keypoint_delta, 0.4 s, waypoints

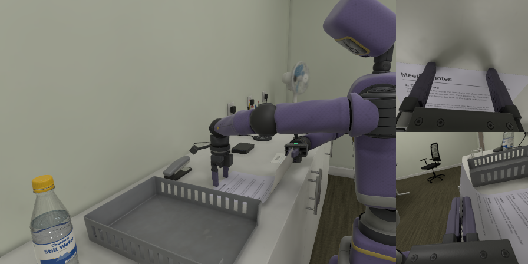R 287 281 781, -52 -10 -85, -86 9 51, 2. L 63 374 826, 0 100 0, 51 0 86, 68. Camera 387, -1 24 97, 100 4 0

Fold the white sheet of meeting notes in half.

R488489507482502510492512505 L500501500
